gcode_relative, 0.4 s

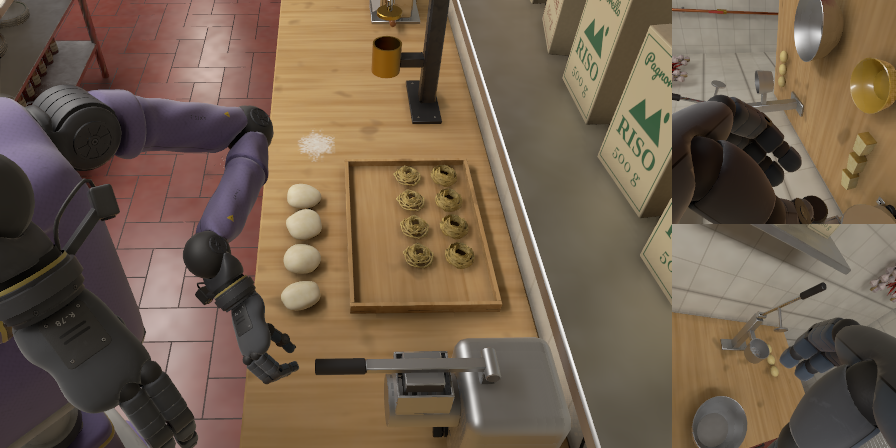R 509 65 687, 0 0 -100, 100 0 0, 83, tips 17 -11 104, 26 92 107, 7 92 107. L 387 316 315, 51 51 -69, -71 70 -1, 21, tips 17 -21 105, 26 -58 107, 7 -58 107. Camera 794 4 1157, -48 49 -73, 72 70 0

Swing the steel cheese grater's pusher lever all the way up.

T2 G91 G1 X19.9 Y18.6 Z-55.1 A0.0 B0.0 C0.0 S8.7
T2 M100 (thumb) 0.1 -2.5 0.1
T2 M100 (index) 0.0 3.3 0.1
T2 M100 (middle) 0.0 3.3 0.1
